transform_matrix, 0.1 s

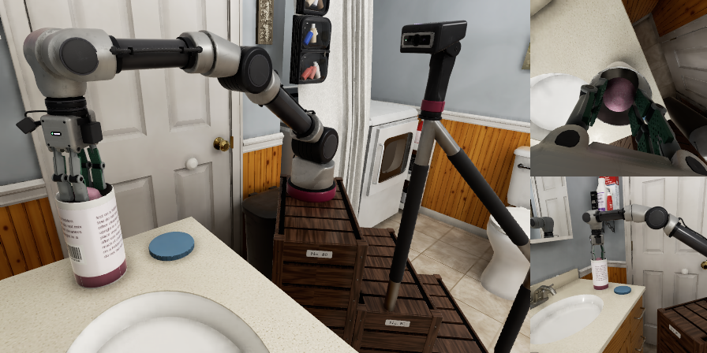R 758 451 215, 0 1 -100, 0 -100 -1, 47. Camera 356 990 477, 7 -92 -38, -100 -8 3
matrix: 1.000 0.002 0.005 0.758 0.002 -1.000 0.006 0.451 0.005 -0.006 -1.000 0.215; gripper: 0.047

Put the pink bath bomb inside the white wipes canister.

matrix: 1.000 0.002 0.006 0.758 0.002 -1.000 0.007 0.451 0.006 -0.007 -1.000 0.196; gripper: 0.041
